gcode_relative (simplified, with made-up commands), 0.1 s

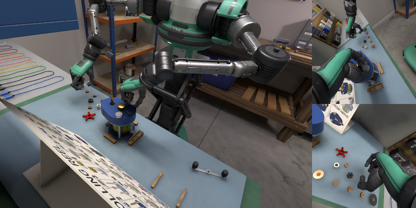R 492 -233 93, 1 0 -100, 100 -1 1, 19, tips 17 24 106, 17 71 107, 7 43 74, -10 40 66, -21 39 59. L 476 51 150, 0 -2 -100, -8 100 -2, 16, tips 14 -32 124, 24 -63 125, 6 -64 125, -10 -40 62, -21 -39 57. Base. Camera 857 358 525, -70 -38 -60, -56 82 12

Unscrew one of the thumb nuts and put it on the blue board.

T1 G91 G1 X0.0 Y0.0 Z0.0 A0.0 B0.0 C0.0 S18.4
T2 G91 G1 X0.1 Y-0.1 Z0.4 A-0.1 B0.0 C8.8 S1.6
T2 M100 (thumb) 0.9 -0.5 0.1
T2 M100 (ring) 0.0 0.0 -1.4
